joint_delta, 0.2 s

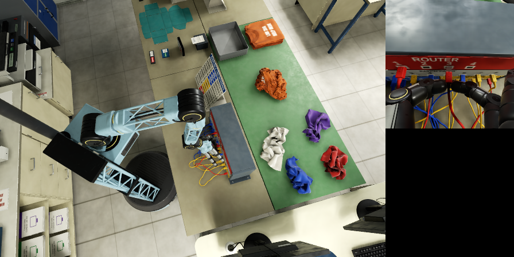R joints 57 66 0 124 -3 -51 85, 406 -509 185, 39 -53 -76, -77 -64 5, 6, tips 0 -17 158, 30 119 162, 0 12 160, -30 127 155. Torso joints 853. Camera -26 -639 1659, 30 22 -93, 48 -88 -5

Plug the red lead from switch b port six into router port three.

R499500501496501504500494t500508495i500505495m500488493r500500500
